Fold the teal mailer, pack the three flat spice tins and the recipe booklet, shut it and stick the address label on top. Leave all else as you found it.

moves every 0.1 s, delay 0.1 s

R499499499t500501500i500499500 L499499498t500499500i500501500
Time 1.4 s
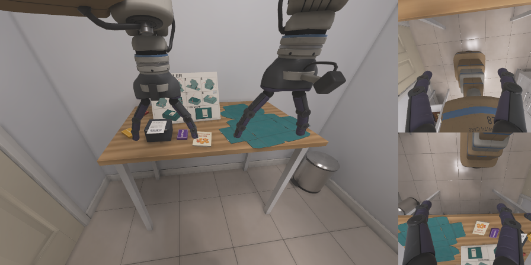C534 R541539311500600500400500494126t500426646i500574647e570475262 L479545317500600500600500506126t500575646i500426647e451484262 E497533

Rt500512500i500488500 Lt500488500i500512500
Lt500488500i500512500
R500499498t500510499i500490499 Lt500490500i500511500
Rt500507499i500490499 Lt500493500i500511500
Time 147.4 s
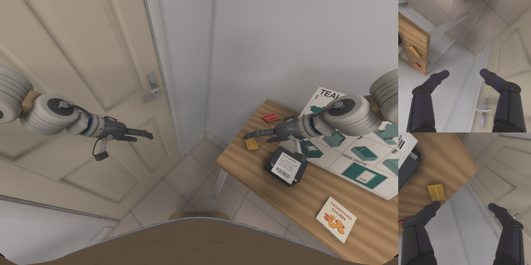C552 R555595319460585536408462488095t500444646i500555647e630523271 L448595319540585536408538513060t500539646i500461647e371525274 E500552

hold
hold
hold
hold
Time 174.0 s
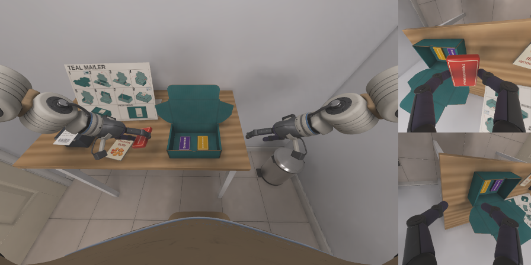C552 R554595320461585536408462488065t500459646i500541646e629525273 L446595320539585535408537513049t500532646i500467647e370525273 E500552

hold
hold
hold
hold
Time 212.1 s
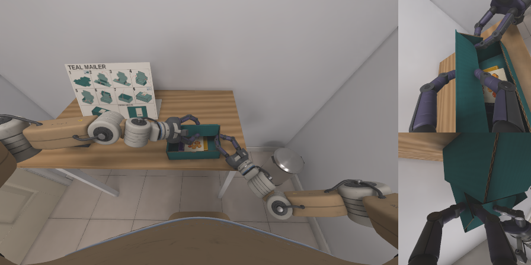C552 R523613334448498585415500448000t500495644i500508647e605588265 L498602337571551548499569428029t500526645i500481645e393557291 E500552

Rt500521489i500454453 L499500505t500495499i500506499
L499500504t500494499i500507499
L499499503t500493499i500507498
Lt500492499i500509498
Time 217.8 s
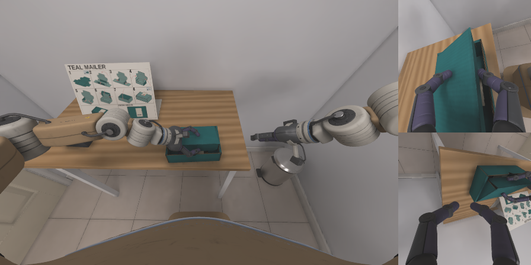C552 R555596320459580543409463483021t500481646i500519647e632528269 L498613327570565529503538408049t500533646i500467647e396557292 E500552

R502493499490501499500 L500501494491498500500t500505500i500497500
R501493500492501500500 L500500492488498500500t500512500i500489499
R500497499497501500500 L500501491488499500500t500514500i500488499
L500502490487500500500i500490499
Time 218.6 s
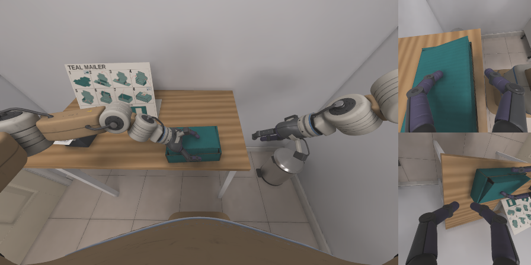C552 R556595319461585536408462488021t500481646i500519647e631526271 L499616321571570510505510401084t500548646i500447646e399555294 E500552

L499505497489500500500i500504500
L499505498491500500500i500505500
L499504498492500499500i500507501
L499504497i500508501
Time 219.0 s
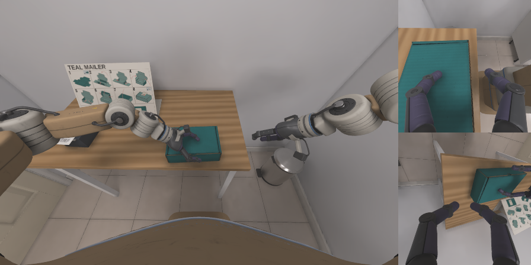C552 R556595319461585536408462488021t500481646i500519647e631526270 L499618321571571501505497400085t500548646i500447646e401556295 E500552

L499504497i500508501
L500504497498500501500i500509501
L499503496i500510501
L497498496
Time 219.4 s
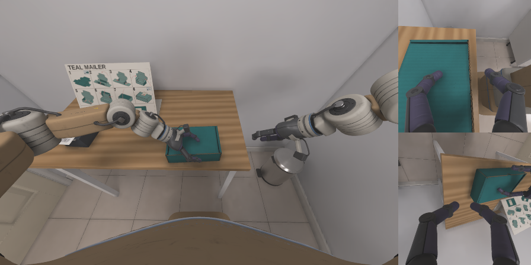C552 R556595319461585536408462488021t500481646i500519647e631526271 L499618321571570500505495400084t500548646i500448646e401556295 E500552

L494490495i500511501
L490478495501503501500i500509501
L484471496506507503500i500499500
L476473497513514506500i500495500
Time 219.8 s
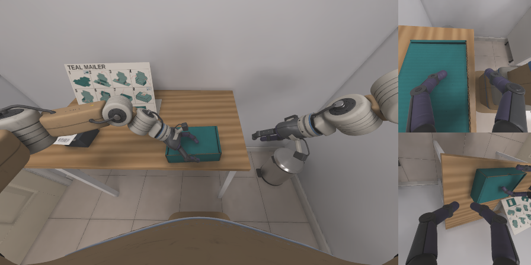C552 R556595319460585536408462488021t500481646i500519647e631526270 L496612319570571499502496400073t500548646i500458647e398551295 E500552

L470481498520521509500
L467486499524526511500e490469500
L468488499524527512500
L468489499524526512500
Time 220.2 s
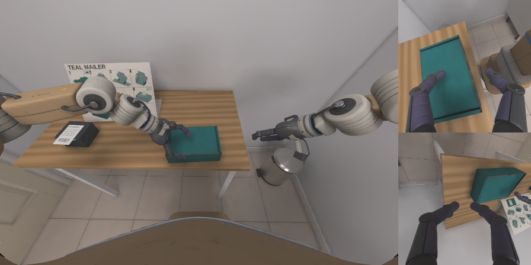C552 R556595319461585536408462488021t500481646i500519647e631526270 L483605319560580501470524408078t500549646i500453647e392539294 E500552

L468489498524526511500
L467489498525526511500
L468489498525526511500
L469489498525526512500
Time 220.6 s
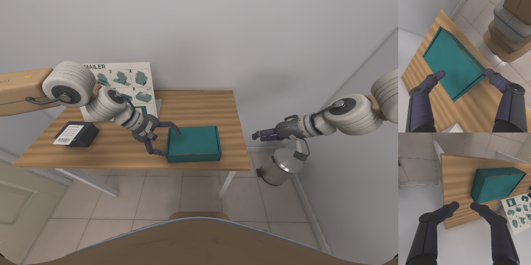C552 R556595319460585536408462488021t500481646i500519647e631526270 L469601319548587512434545439079t500549646i500453647e385531289 E500552

L469490498524526512500
L468490498524526512500
L468490498524525511500e478493476
L473491499521521509500
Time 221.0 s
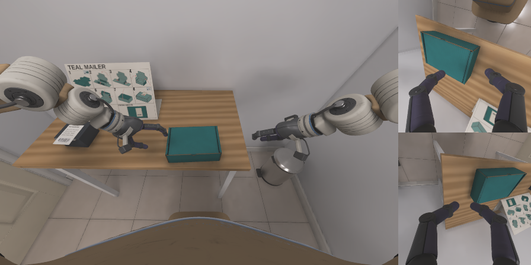C552 R556595319460585536408462488021t500481646i500519647e631526270 L455597319541587527412545486079t500549646i500453647e376528280 E500552

L479493499516517508500
L489496499509509505500
hold
L500499499500501500500
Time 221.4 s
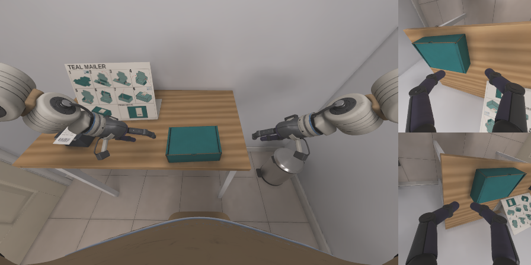C552 R556595320461585536408462488021t500481646i500519647e631526271 L448595320539585536408537513079t500549646i500453647e372528275 E500552

hold
hold
hold
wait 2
R501498499
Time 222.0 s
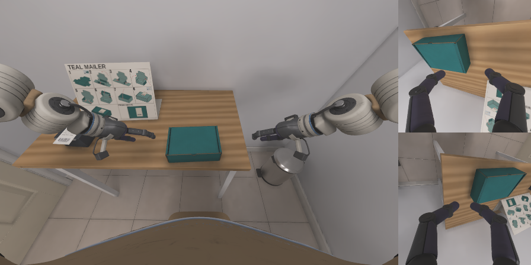C552 R556595319461585536408462488021t500481646i500519647e631526271 L448595320539585535408537513079t500549646i500453647e371528275 E500552

hold
hold
hold
B500502501
B501510505
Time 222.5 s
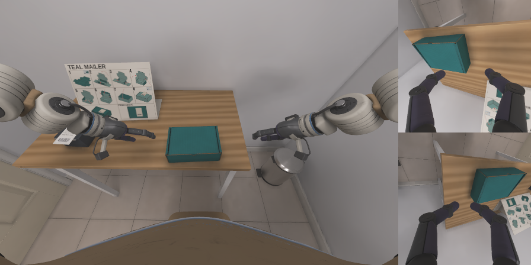C552 R556594319461585536408462488021t500481646i500519647e631526270 L448595320539585535408537513079t500549646i500453647e371528275 E500552

B502520511
B503531517
R495498499 B503541522
B504550527
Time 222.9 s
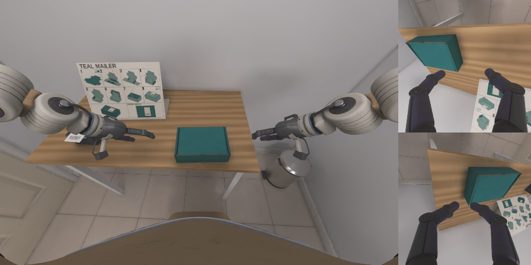C552 R555595320460584536408462488021t500481646i500519647e630525271 L447595320539585535408537513079t500549646i500453647e370528274 E500552

B504557530
B504563534
B504566536
B505568536
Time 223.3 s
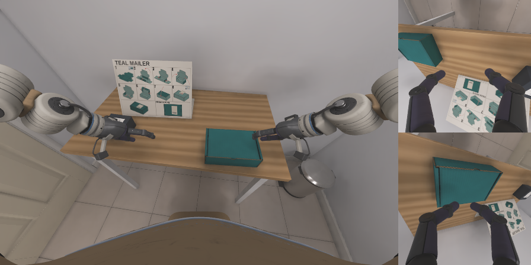C552 R556595319461585536408462488021t500481646i500519647e631526270 L448595320539585535408537513079t500549646i500453647e371528274 E500552

B505569536
B504567536
B504562534
R502499498500500500500 B504559532
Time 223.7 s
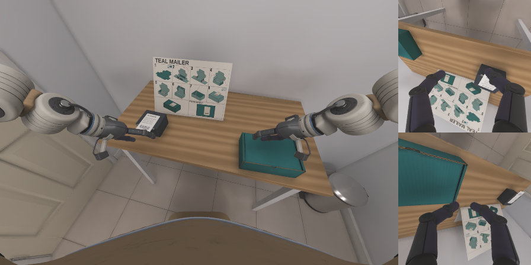C552 R556595319461585536408462488021t500481646i500519647e632526270 L448595319540585535408537513079t500549646i500453647e372528274 E500552

B503551527
B503542523
B503533518
B502523512
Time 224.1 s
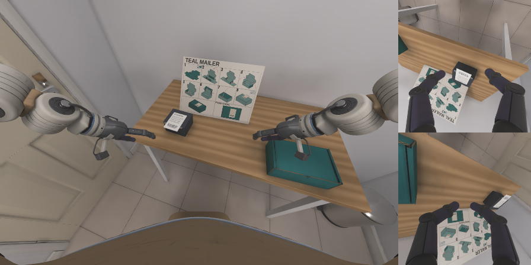C552 R557594319461585536408463488021t500481646i500519647e633526270 L449595320540585535408538513079t500549646i500453647e373527275 E500552

B501512506
hold
hold
hold
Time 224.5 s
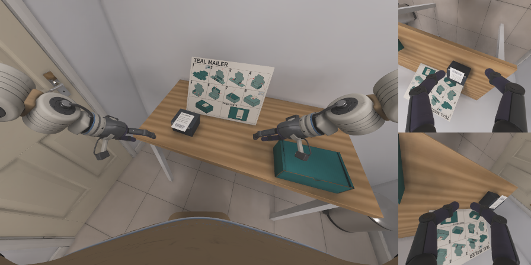C552 R557595319461585536408462488021t500481646i500519647e632526270 L449595320539585535408537513079t500549646i500453647e372527275 E500552

hold
L499499500500500499500t500498500
L501501503500499496500t500488500i500511500
L504503508499498491500t500488500
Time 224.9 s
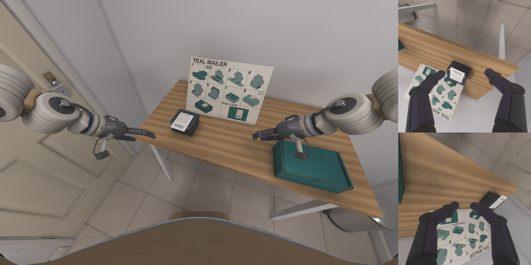C552 R556595319461585536408462488021t500481646i500519647e631526270 L449595320541584535409539513073t500545646i500455647e371528274 E500552

L506505514498496486500t500491500i500511500
L507507518497495481500t500489500i500512500
R500499499 L507508520497494479500t500488500i500512500
L507508521498494479500t500487500i500513500
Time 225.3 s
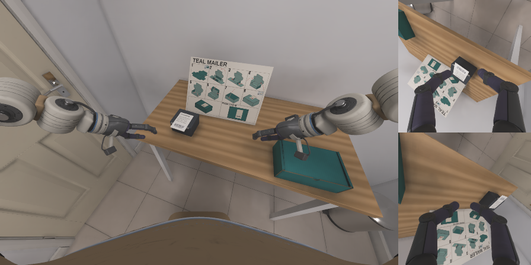C552 R556595319461585536408462488021t500481646i500519647e631526270 L452598328558573535421561504042t500529646i500470647e368536270 E500552

L508509520498494479500t500496499i500507498
L508509521498494479500t500496499i500505499
L508509521498494478500t500495499i500507498
L509509521498494478500t500498500i500501500
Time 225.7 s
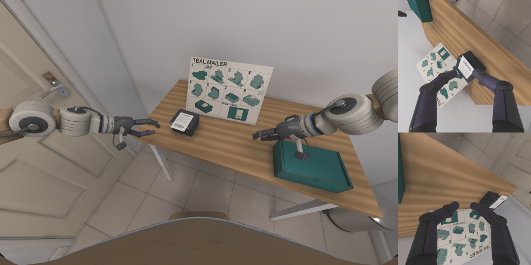C552 R556595319461585536408462488021t500481646i500519647e631526270 L456602337575555538442582496025t500521646i500479646e369545270 E500552

L509509520497494479500t500496499i500506499
L509508519497495480500t500501501i500498501
L508507516498495482500
L506506512499496486500
